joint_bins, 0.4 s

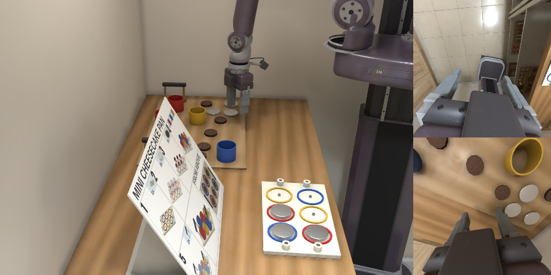R joints 92 30 47 94 5 9 -57, 53 -507 944, 1 0 -100, -63 -77 -1, 61. L joints 4 27 16 104 0 33 -4, 441 211 1093, 0 0 -100, 0 -100 0, 94. Torso joints 869. Base. Camera 1437 -150 1594, -84 -28 -47, -32 95 0

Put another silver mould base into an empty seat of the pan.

164 152 112 96 126 154 101 166 128 128 128 128 128 128 128 255 128 128 128 128
